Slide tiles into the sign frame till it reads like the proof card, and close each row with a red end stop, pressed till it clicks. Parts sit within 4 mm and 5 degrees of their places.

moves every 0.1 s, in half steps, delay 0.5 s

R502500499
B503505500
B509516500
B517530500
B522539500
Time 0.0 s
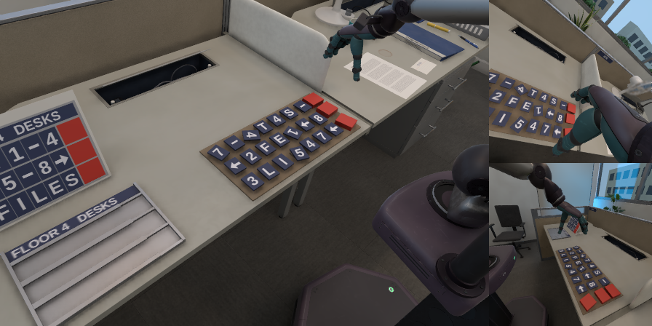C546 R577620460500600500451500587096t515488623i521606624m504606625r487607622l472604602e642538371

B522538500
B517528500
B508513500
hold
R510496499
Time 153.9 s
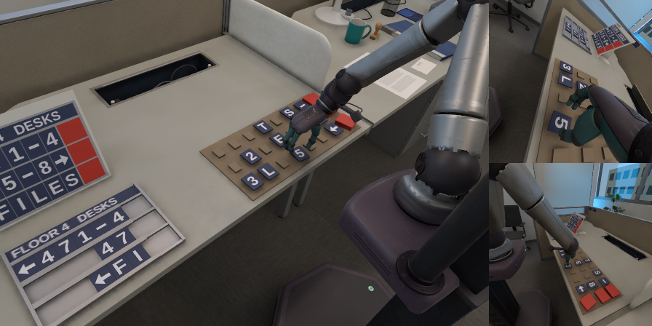C546 R561686449500600500407500463047t515515624i524578625m507578625r490540566l479539559e629563435

hold
R505504503500490500500
R508508506500482500500
R511512509500476500500
R511516509500476500500
R510522505500482500500
R507526502
R502524499
R501518497
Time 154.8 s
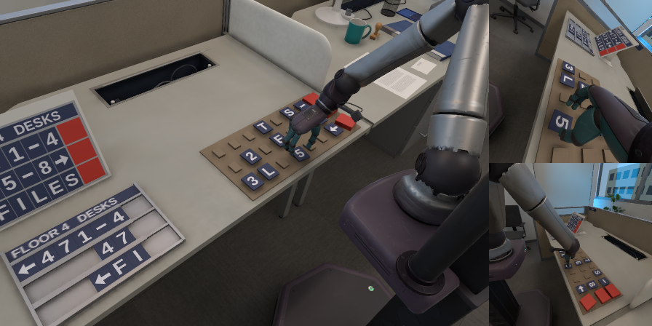C546 R562687449500600500410500457047t515515624i524578625m507578625r490540566l479539559e628564436

R500510500
hold
hold
hold
R501498497t500505500i500495500m500495500
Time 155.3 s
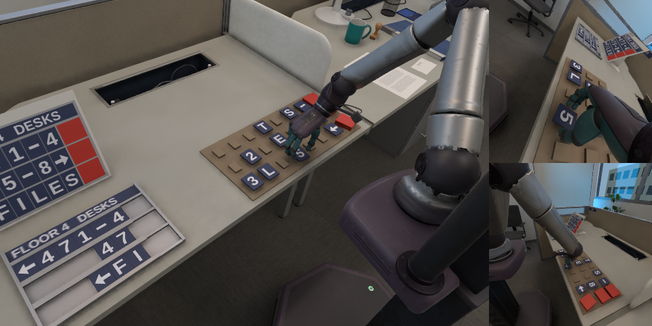C546 R563692450500600500414500449047t515515624i524578625m507578625r490540566l479539559e628568440

hold
Rt500505500
Rt500509498i499496499m500497499r500500499
Rt501522495i499491498m499491497r500500497l500501498
Rt502530492i498486497m499487496l501500497
Rt502526493i499487497r500500497l501501497
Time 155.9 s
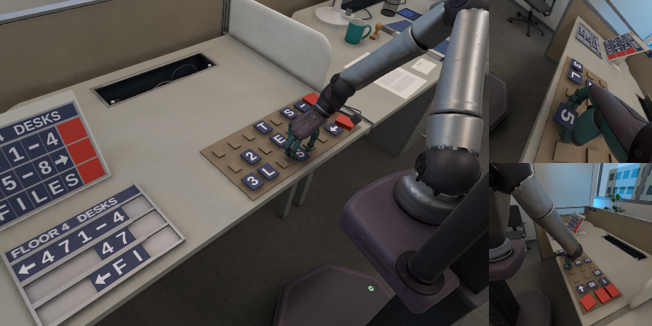C546 R563693450500600500414500449043t515517624i524576625m507576625r490540566l479539559e628569441

Ri499486497r500500497l501501498
R499496498t502523495i499487498m500488497l501501498
R499486498t502520495i499489498m500489497r500500497l500500498
R497474497t502517496i499491498m500491497l500500498
R483462487t501514497i499493498m500493498r500501497l500500498
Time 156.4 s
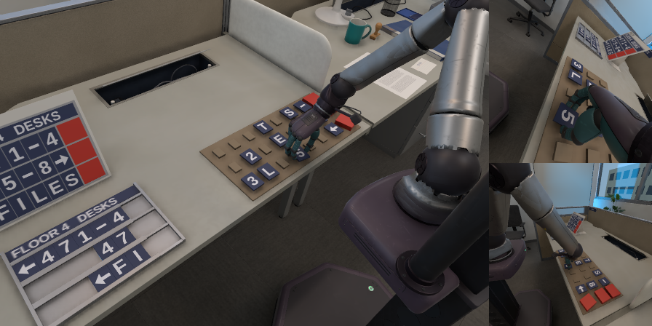C546 R563693450500600500414500449038t515521624i523574625m506574625r490540563l479539557e628569441

R461456473500498500500t501511498i499494499m500494499r500501497l500501498
R434460455500496500500l500501498
R415468440500494500500t501514497i500493499r500501498
R401480430500494500500t501515497m499493498l500501499
R393488426500494500500r500501499e422496494
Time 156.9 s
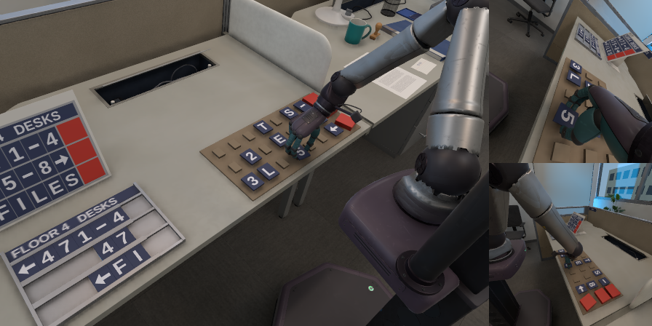C546 R562690450500600500414500449039t515520624i524574625m507574625r490540560l479540554e628568440

R388496424500494500500i499492499m499492498r499502499
R387498422500494500500
R387498422501494502500t501515497
R388498424501494502500
R388498424501494502500
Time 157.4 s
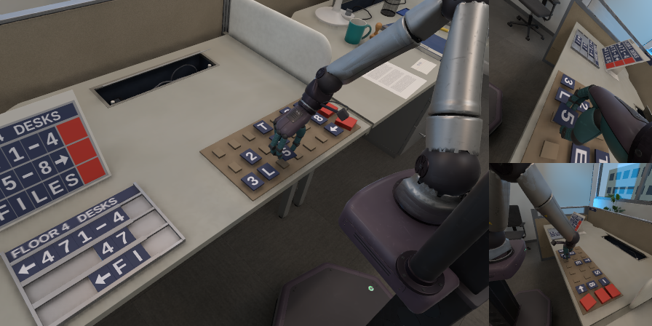C546 R547683440500600500416500446039t515520624i524574625m506574625r490542556l478542551e620563436

R388498424501494502500
R389498421501494502500
R390498423501494502500t501514498m500493498e401514463
R390498423500494500500
R388498424500494500500
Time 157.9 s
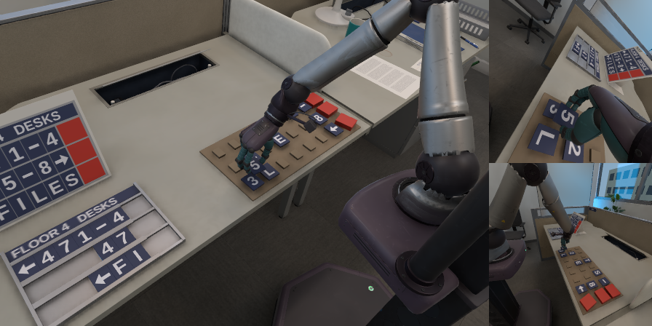C546 R523683423500600500418500442039t515520624i524574625m506574625r490543556l478542551e602564435

R388498424500494500500t501514498i499493499m500494498
R388496424501494502500t500513498i499494499
R390496423501494502500t500512498
R390496423501494502500t500511498m500495499
R393500426501494502500i500495499
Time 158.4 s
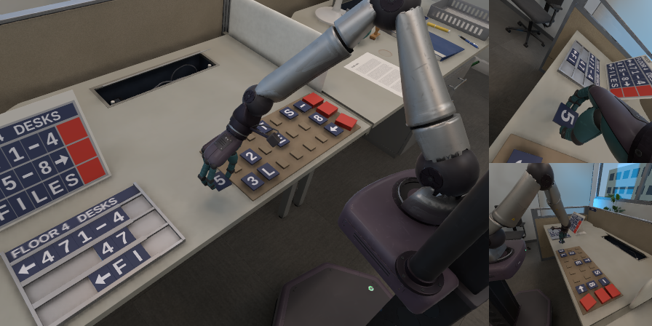C546 R499683407501600500421500439039t515519624i524574625m506574625r490543556l478542551e581567429

R401500430501494502500
R415506442t501511498
R434512453501496502500
R456524468
R472530478t501512498i499494499m500494498
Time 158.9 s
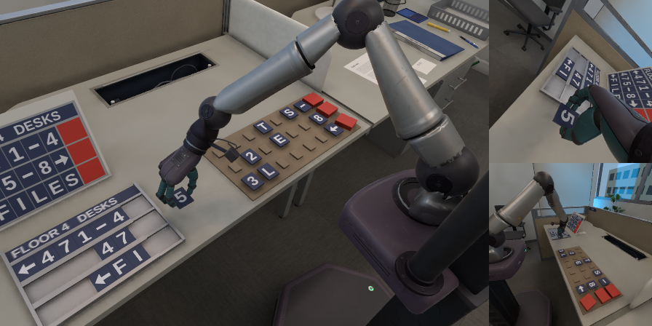C546 R475683391501600500424500435040t515519624i523574625m506574625r490543556l478542551e562573417

R486528490t501513498
R494522496i499493499
hold
hold
hold
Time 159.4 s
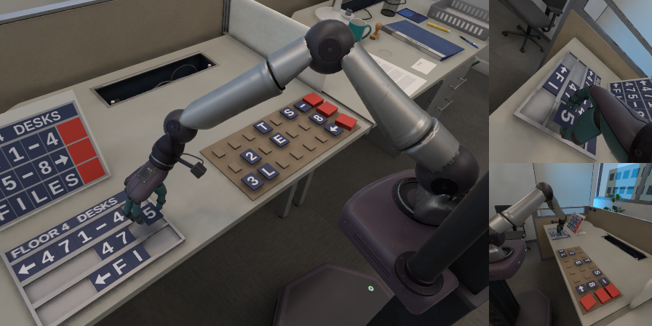C546 R459686380500600500426500432040t515519624i524574625m506574625r490543556l478542551e549582408

R504498499
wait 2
R504508499500502500500
R505518496
R507522496
R503518497500502500500
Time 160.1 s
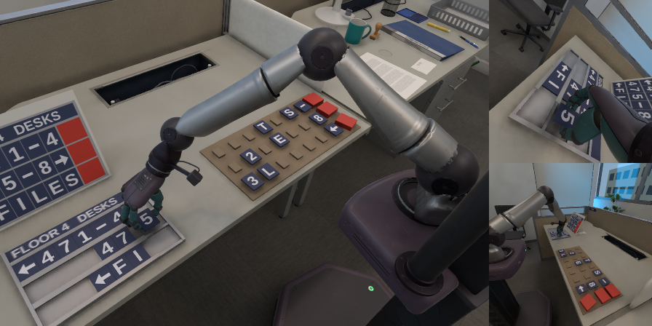C546 R457690379500600500426500433039t515519624i523574625m507574625r490543556l478542551e546586407

R503512501
R501506502
R499502504
hold
hold
hold
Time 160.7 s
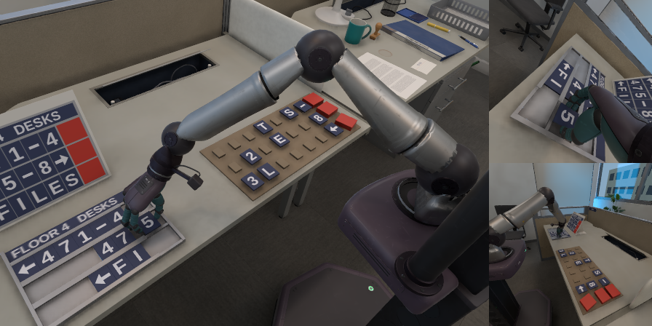C546 R458693379500600500425500433039t515519624i523574625m507574625r490543556l478542551e546587408

Rt501509498i500496499m500496499
R502498499t500503500i500499500m500499500
Rt500499500i500501500m500501500
R501496497t500497500i500503500m500503500
Rt500497500i500504500m500504500
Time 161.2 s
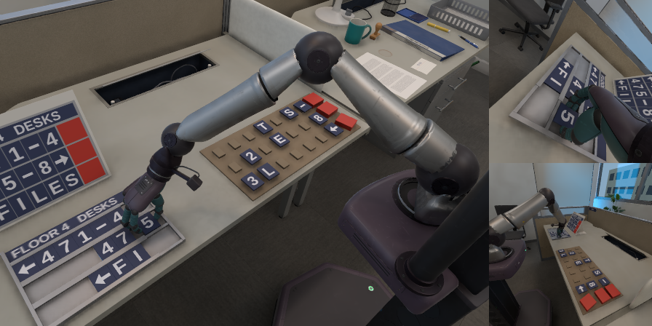C546 R457694379500600500425500434039t515519624i523574625m507574625r490543556l478542551e545588408

hold
Rm500501500r500498502l500499502
Rr500499504l501498503
Rr500498507l501498506
Rl500499504
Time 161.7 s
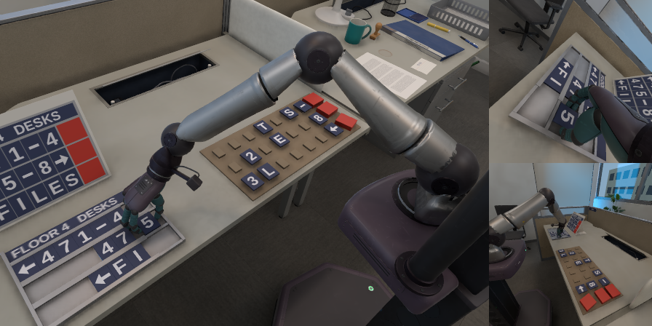C546 R457694379500600500425500434044t515517624i524576625m507576625r490543556l478542551e545588408

Rr500500504
Rr500500502l500500502
Rr500500502
R504498501
Rr500500502l501500501
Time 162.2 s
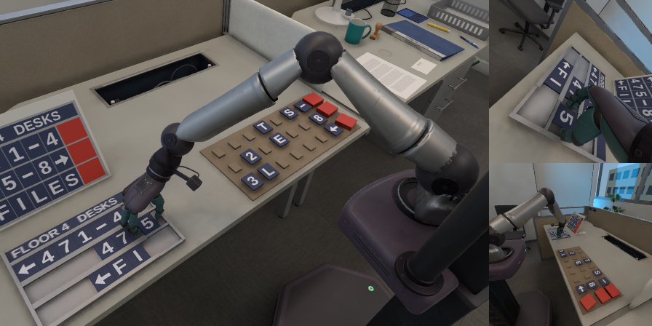C546 R457694379500600500425500434048t515515625i524578625m507578625r490541561l479540555e545588408

Rl501500501
Rr500499501
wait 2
R497496491494498506500e499508509
R488496483489496512500
R476494472486498515500
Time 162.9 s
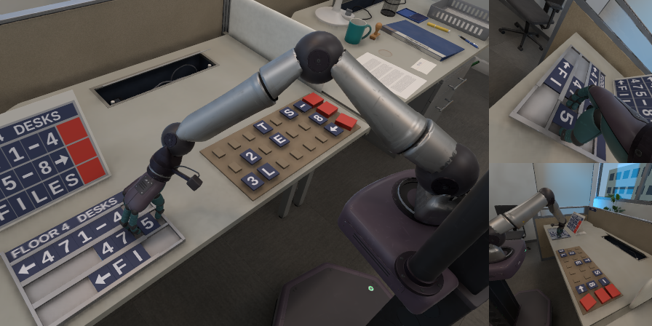C546 R457694379500600500425500434047t515516625i524578625m507578625r490540566l479540559e545588408

R463494466486500515500
R456494458489500512500
R453496455
R461496460
R471498470
R484498482
hold
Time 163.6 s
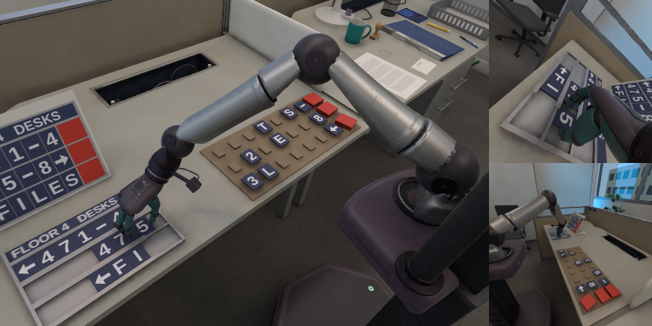C546 R453693376493600494426491433048t515515625i524578625m507578625r490540566l479540559e545591411

Rt501501500
hold
hold
R505488503
R511474507
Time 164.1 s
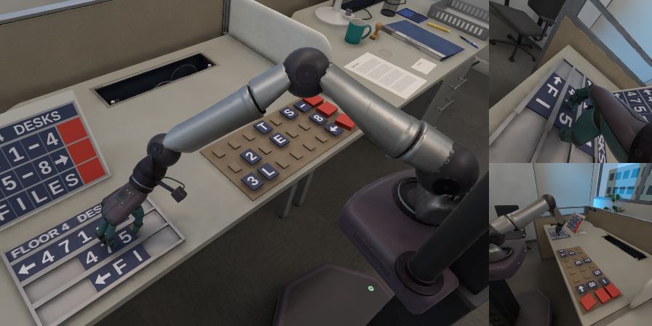C546 R445693368491599491427487433048t515515625i524578625m507578625r490540566l479540559e541596406

R524454521502500499500
R539442540
R559444563503500497500
R573456581503498497500
R586474593504498494500
R592488600504498494500
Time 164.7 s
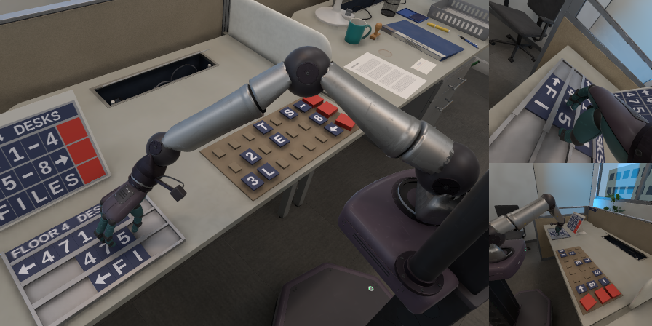C546 R446691368490599491427487433048t515515625i524578625m507578625r490540566l479540559e541595406

R596496603504498494500e563464551
R596498603504498494500e565468548
R596498603504498494500
R596498603504500494500
R596498605504500494500
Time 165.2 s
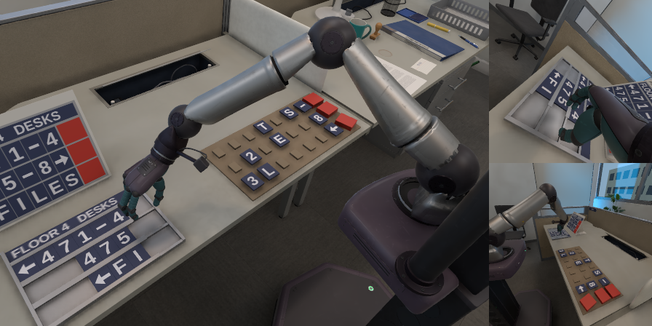C546 R459682383492599493427490433048t515515625i524578625m507578625r490540566l479540559e551583415

R596498603504498494500
R596498603504498494500
R596500603504498494500
R596498605e559486526
R596498605503498497500e560490528
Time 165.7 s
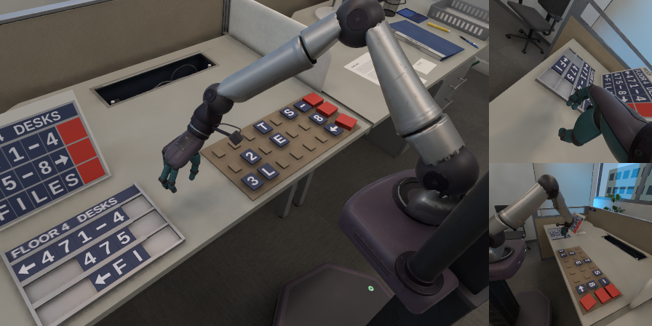C546 R479682406496600497427495432048t515515625i524578625m507578625r490540566l479540559e566576426

R596498605e561496530
R596500605e563502532
R596500605e561506530
R596500605e558510529
R596498605499498498500e556512528
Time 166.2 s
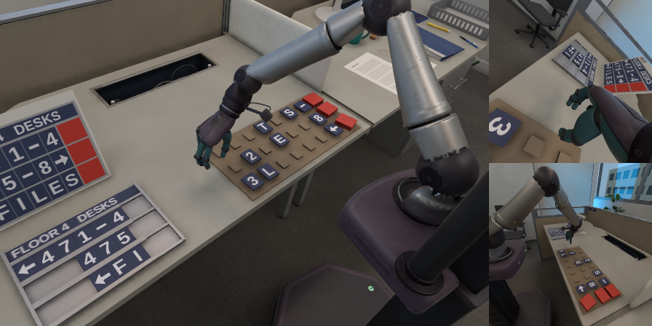C546 R499682428499600500428499431048t515515625i524578625m507578625r490540566l479540559e580573434

R596498605e551516527
R596498605e549518526
R596500605500498500500e547522527
R598500604e544524525
R596500605
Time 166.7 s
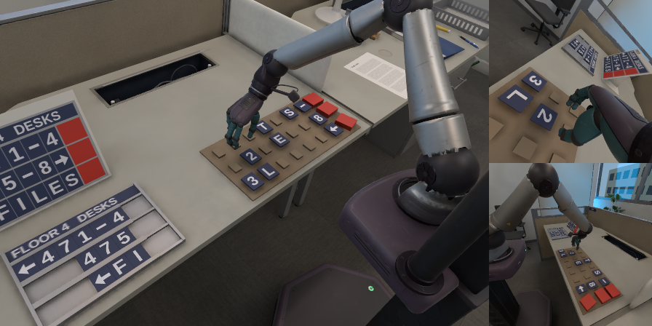C546 R519682451499600500428500430048t515515625i524578625m507578625r490540566l479540559e594572440

R596500605
R596500605
R596500603500498500500
R596500603
R592500600
